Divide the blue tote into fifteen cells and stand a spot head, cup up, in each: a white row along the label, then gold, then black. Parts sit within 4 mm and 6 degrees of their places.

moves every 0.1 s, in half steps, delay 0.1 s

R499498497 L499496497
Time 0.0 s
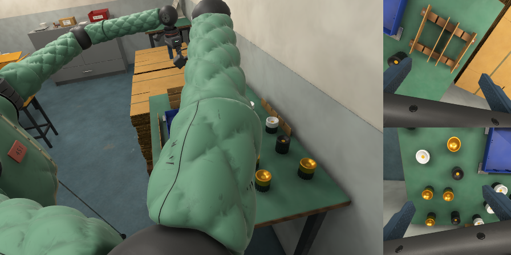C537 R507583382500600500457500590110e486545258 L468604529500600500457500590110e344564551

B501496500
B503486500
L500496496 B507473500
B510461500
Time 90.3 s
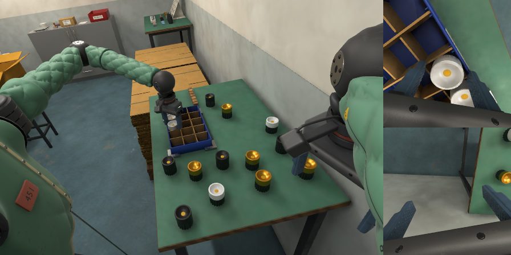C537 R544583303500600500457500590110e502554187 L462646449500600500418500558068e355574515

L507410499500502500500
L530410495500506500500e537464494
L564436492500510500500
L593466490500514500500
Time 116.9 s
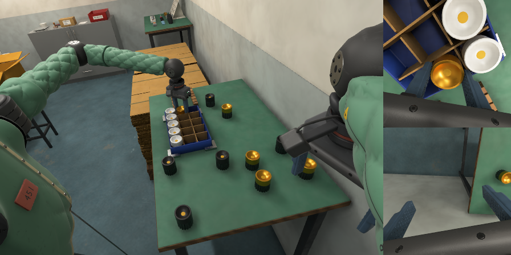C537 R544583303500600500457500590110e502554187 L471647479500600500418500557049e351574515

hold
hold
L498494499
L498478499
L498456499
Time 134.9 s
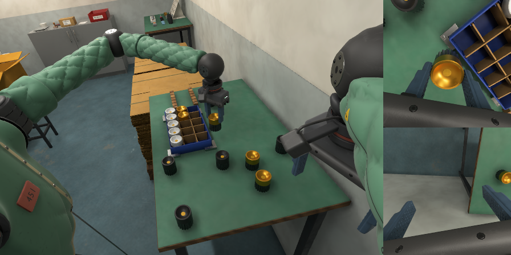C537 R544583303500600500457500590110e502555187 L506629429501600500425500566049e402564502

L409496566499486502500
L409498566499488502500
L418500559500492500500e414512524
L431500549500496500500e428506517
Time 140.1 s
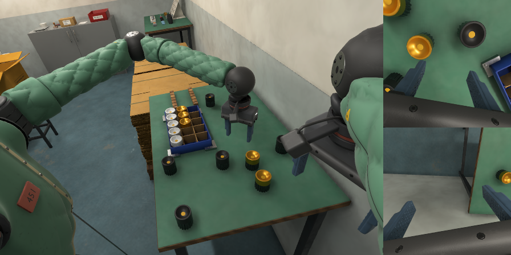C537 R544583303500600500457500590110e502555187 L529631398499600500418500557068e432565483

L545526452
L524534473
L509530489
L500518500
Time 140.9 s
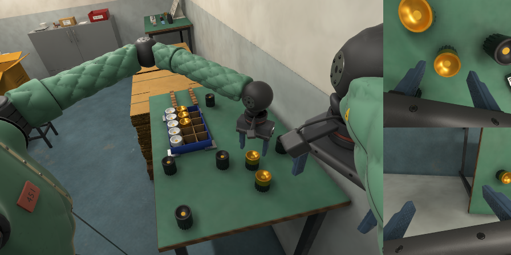C537 R544583303500600500457500590110e502555187 L537639389500600500418500557068e443569473

hold
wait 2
L497510503
L497524503
L497534503e510524491
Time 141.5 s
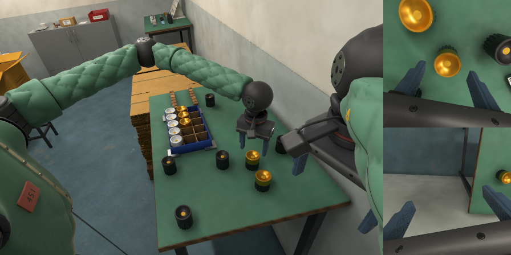C537 R544583303500600500457500590110e502555187 L537640389500600500418500557068e443569473

L498534504e511518489
L497526501e511518489
L497518501
hold
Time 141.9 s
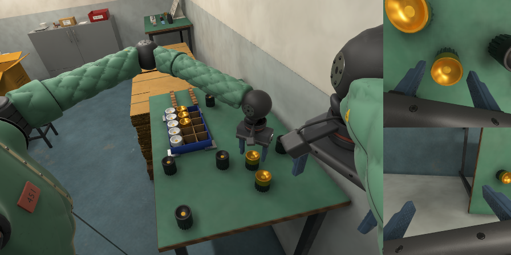C537 R544583303500600500457500590110e502555187 L537647390500600500418500557068e444572473

hold
hold
L497498501500500500460
L497498501500500500460
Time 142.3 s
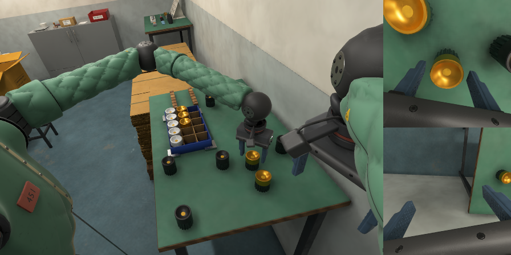C537 R544583303500600500457500590110e502555187 L538648390500600500418500557068e444573473

L498498499500500500460
hold
L496496500500500500460
L496496500500500500490
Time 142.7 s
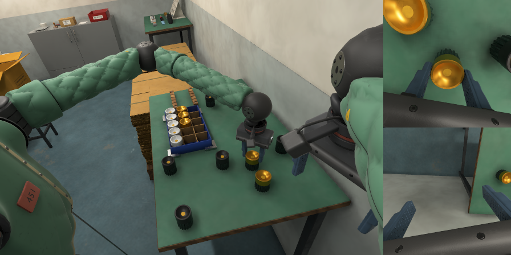C537 R544583303500600500457500590110e502555187 L538648390500600500418500557049e444573473

L497492501500500500490
L497474501500500500490
L494450504
L477428518
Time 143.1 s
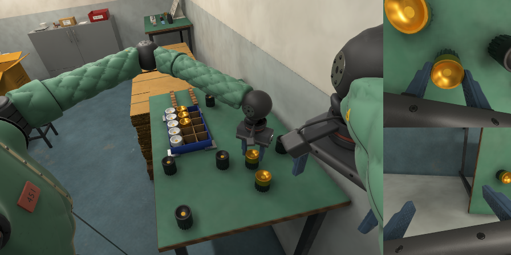C537 R544583303500600500457500590110e502555187 L537645390500600500418500557049e444572473

L455416533e465462531
L434428552e444470550
L421450564e435482555
L413474572e424494561
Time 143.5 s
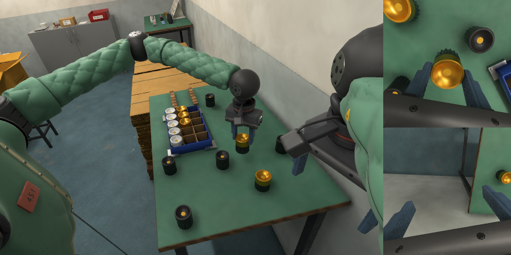C537 R544583303500600500457500590110e502554187 L525630399500600500418500557049e431563484

L409486572e417500562
L409496572e413508561
L408496574e410510558
L408498574e408510552
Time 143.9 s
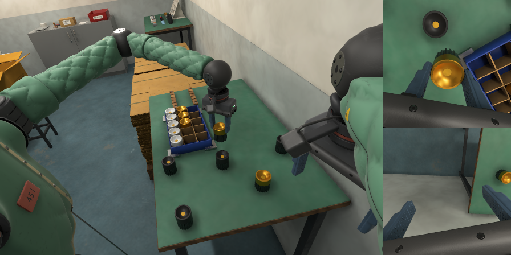C537 R544583303500600500457500590110e502555187 L509629412500600500418500557049e417562494

L405498575e403510550
L409498570e402512545
L411498571500500500500e400510540
L421500562e413510530
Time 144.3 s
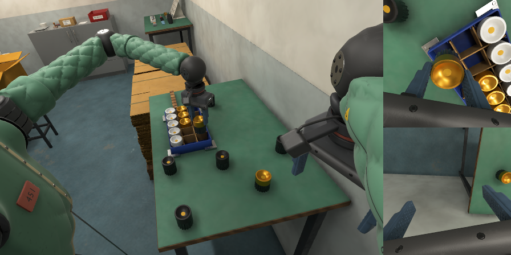C537 R544583303500600500457500590110e502555187 L490628428500600500418500557049e395564505

L438502550e432508521
L457504534
L474506521
L487504510
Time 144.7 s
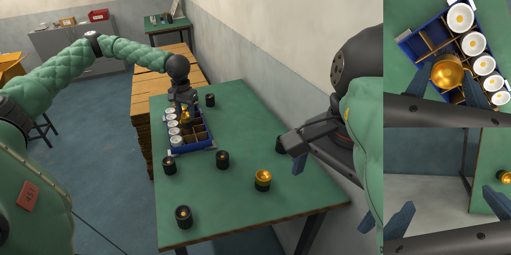C537 R544583303500600500457500590110e502555187 L479630437500600500418500557049e378565511

hold
hold
hold
L498514499
L498532499
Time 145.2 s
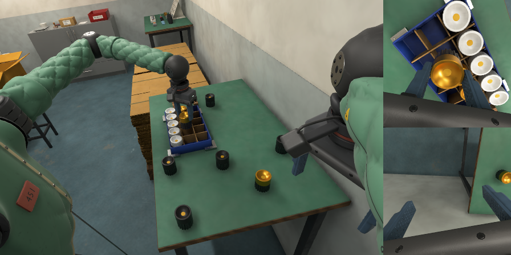C537 R544583303500600500457500590110e502555187 L478630438500600500418500557049e376565512

L498544499
L497542501
L497546501
L497546501
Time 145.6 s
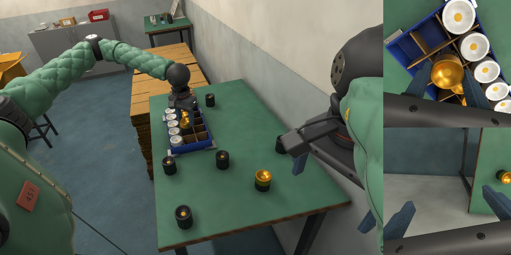C537 R544583303500600500457500590110e502555187 L478639438500600500418500557049e377569512

L498538499e514516497
L498526499
L498510499
hold
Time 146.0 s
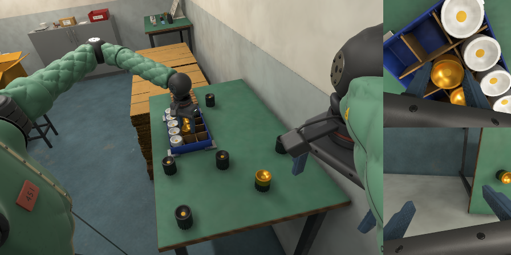C537 R544583303500600500457500590110e502554187 L478647438500600500418500557049e378572512

L497498501
hold
L497498501500500500519
hold
hold
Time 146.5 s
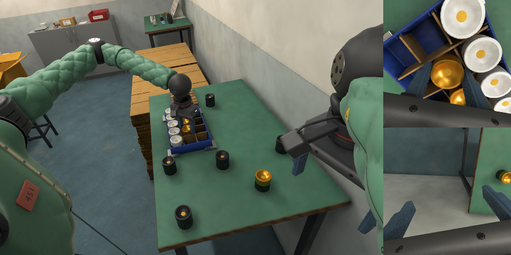C537 R544583303500600500457500590110e502555187 L478647437500600500418500557054e378573512

hold
L498494499
L498476499
L498454499
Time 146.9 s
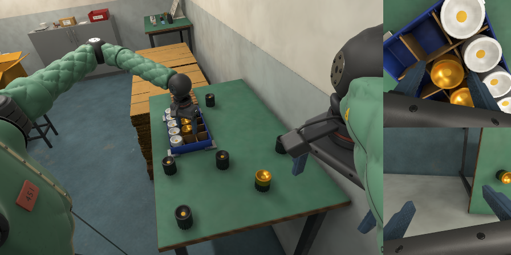C537 R544583303500600500457500590110e502555187 L478647437500600500418500557068e378573512

L502424496
L507408488e518464493
L530420465e550464484
L552450439e588476472
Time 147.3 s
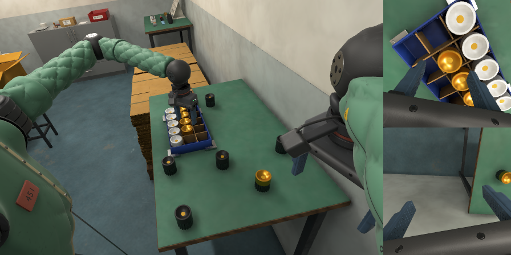C537 R544583303500600500457500590110e502555187 L480631436500600500418500557068e378567511

L565478423e610484462
L569492419e615492455
L571498415e614498451
L568498416e606500450
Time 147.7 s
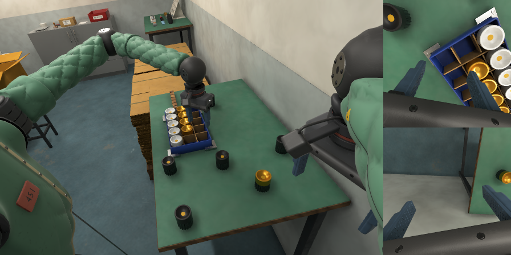C537 R545583303500600500457500590110e502555187 L494628420499600500418499557068e397563504

L568498418e604502444
L568496416e601502441
L570496417e599504436
L570498417e597506430
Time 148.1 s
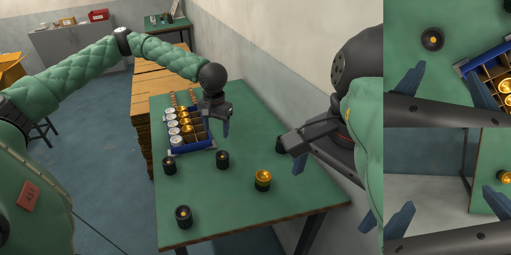C537 R544583303500600500457500590110e502555187 L509628402499600500418499557068e418561493

L571498415e594508427
L570496417e589506425
L570496417e586506419
L569498419e580510419
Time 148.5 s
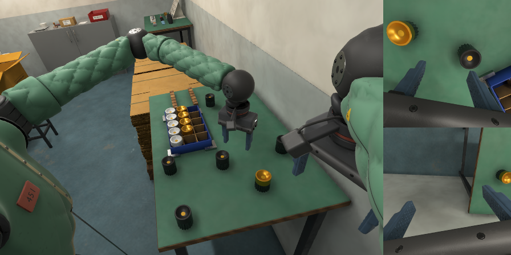C537 R544583303500600500457500590110e502555187 L526628382499600500418499557068e441561475

L569504419e581516413
L562514426e569522420
L542536448e552534439
L523550473e534538460
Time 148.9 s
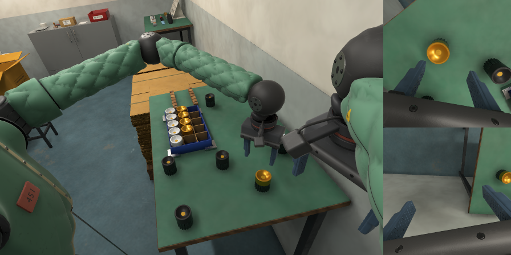C537 R544583303500600500457500590110e502554187 L539630368499600500418499557068e452562463

L507544494
L500530500
L497514501
hold
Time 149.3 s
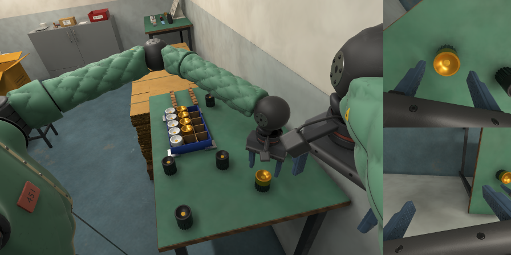C537 R544583303500600500457500590110e502554187 L541639366500600500418500557068e455567459

hold
hold
L497510503
L498524504
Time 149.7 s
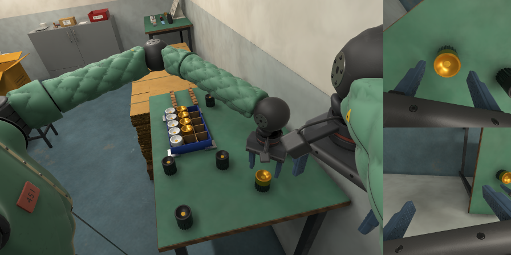C537 R544583303500600500457500590110e502554187 L541639366500600500418500557068e455568459

L498534504
L497534501
L497526501
L497516501
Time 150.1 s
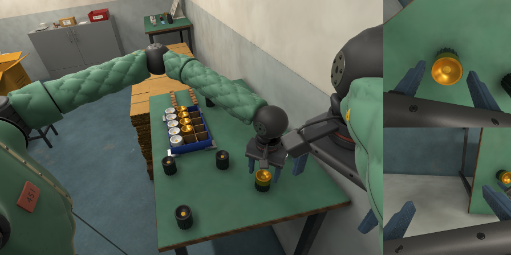C537 R544583303500600500457500590110e502554187 L541647366500600500418500557068e456572459

L497506501
hold
hold
L497498501500500500460
L497498501500500500460
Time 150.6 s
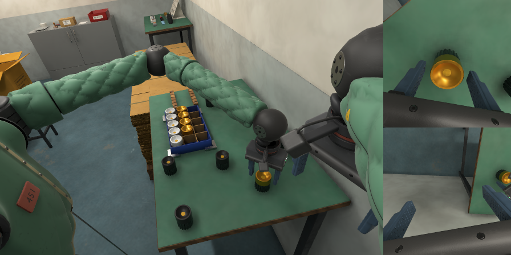C537 R544583303500600500457500590110e502554187 L541648366500600500418500557068e456573459

L497498501500500500460
L497496501500500500460
L496492500500500500490
L496476500501500498490e506492492
L494454504501500498490e502480496
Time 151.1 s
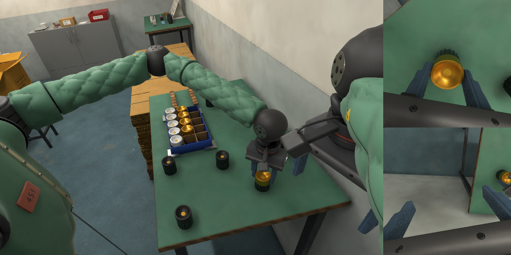C537 R544583303500600500457500590110e502554187 L541648366500600500418499557049e456573459

L482430516e488466512
L464416533
L445424553
L431446566
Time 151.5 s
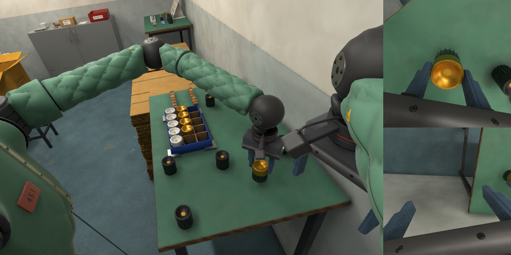C537 R544583303500600500457500590110e502554187 L537636369501600501418500557049e452565463

L423472574499500502500e439492566
L420484575e435496566
L418492576e427502569
L418496576e424508567
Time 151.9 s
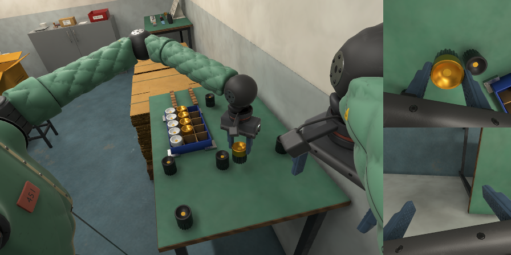C537 R544583303500600500457500590110e502555187 L522629384501600500418500557049e438561478

L417498578e421508564
L417498578e418508561
L417498578e415508557
L418498576e412508554
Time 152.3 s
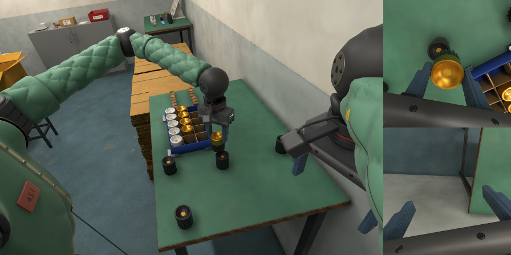C537 R544583303500600500457500590110e502555187 L505629400500600500418500557049e420562492

L420498577e409510550
L423498574e409512546
L431500564e419512537
L443500552e437510525
